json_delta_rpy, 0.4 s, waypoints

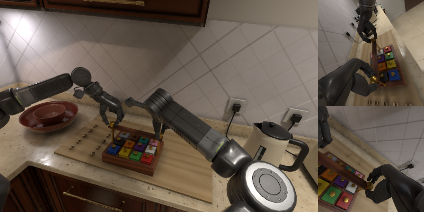R 556 -115 168, 0 0 -100, 100 -2 0, 22, tips 14 28 124, 24 66 125, 6 65 125, -10 41 56, -22 42 51. L 557 98 169, -1 0 -100, -38 93 1, 22, tips 17 -28 125, 25 -64 126, 6 -66 125, -10 -43 56, -22 -42 51. Base. Camera 46 -227 588, 85 20 -49, 28 -96 8

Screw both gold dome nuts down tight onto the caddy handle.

{"right": {"position": {"x": -1.1, "y": -0.9, "z": -0.1}, "rotation": {"roll": 0.2, "pitch": 0.2, "yaw": 47.6}, "grip": 0.27, "thumb": {"thumb_x": 0.0, "thumb_y": -2.3, "thumb_z": 0.2}, "index": {"index_x": 0.2, "index_y": 1.6, "index_z": 0.0}, "middle": {"middle_x": 0.0, "middle_y": 1.5, "middle_z": 0.3}, "ring": {"ring_x": 0.0, "ring_y": -1.0, "ring_z": 2.0}, "little": {"little_x": 0.0, "little_y": -2.0, "little_z": 2.0}}, "left": {"position": {"x": -1.9, "y": -0.7, "z": 0.2}, "rotation": {"roll": 0.1, "pitch": -0.4, "yaw": 45.4}, "grip": 0.28, "thumb": {"thumb_x": -1.1, "thumb_y": 2.8, "thumb_z": -0.7}, "index": {"index_x": -0.8, "index_y": -3.6, "index_z": -0.9}, "middle": {"middle_x": 0.0, "middle_y": -2.0, "middle_z": 0.0}, "ring": {"ring_x": 0.0, "ring_y": 2.0, "ring_z": 4.0}, "little": {"little_x": 0.0, "little_y": 2.0, "little_z": 4.0}}, "base": {"forward": -0.1, "left": 0.0, "turn_left": 0.0}}
